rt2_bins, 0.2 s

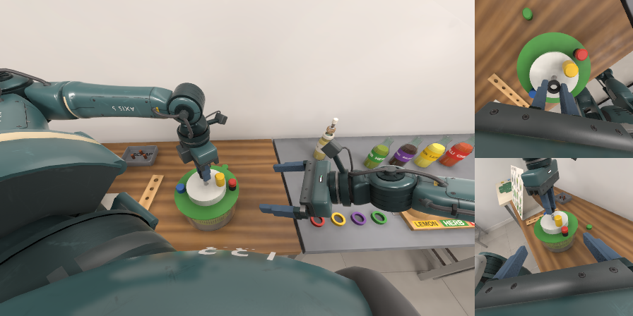R 342 114 1070, -19 87 -45, 98 22 1, 110. L 302 300 1032, 1 -1 -100, -33 -95 0, 24. Base. Head 34 46. Camera 96 46 1413, 58 39 -72, 56 -83 0

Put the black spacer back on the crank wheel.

0 128 128 128 128 128 128 0 128 128 119 128 128 128 255 128 128 128 128 128
